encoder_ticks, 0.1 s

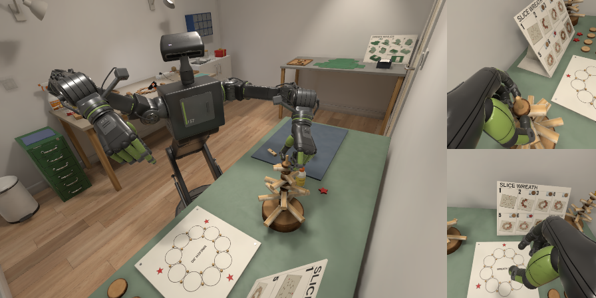R joints -19 130 29 87 139 -52 21, 521 -299 378, 1 43 -90, 100 0 1, 18, tips 15 23 124, 15 70 125, 6 43 75, -10 40 66, -21 39 60. L joints 90 31 -72 71 90 -63 32, 625 73 240, -12 -43 -89, -96 29 0, 19, tips 17 -22 107, 17 -68 108, 6 -44 71, -10 -41 62, -22 -40 57. Torso joints 318. Base. Camera 1014 -321 671, -76 36 -55, 48 87 -9
1826,3526,2377,3034,3629,1454,2282,18,15,23,124,15,70,125,6,43,75,-10,40,66,-21,39,60,3073,2398,1234,2860,3072,1332,2408,19,17,-22,107,17,-68,108,6,-44,71,-10,-41,62,-22,-40,57,318,0,0,2048

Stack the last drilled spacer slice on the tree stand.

1827,3526,2377,3034,3629,1454,2282,18,15,24,124,15,70,125,6,43,75,-10,40,66,-21,39,60,3073,2398,1234,2861,3072,1332,2408,26,16,-18,107,16,-75,108,6,-44,73,-10,-41,64,-21,-40,57,318,0,0,2048
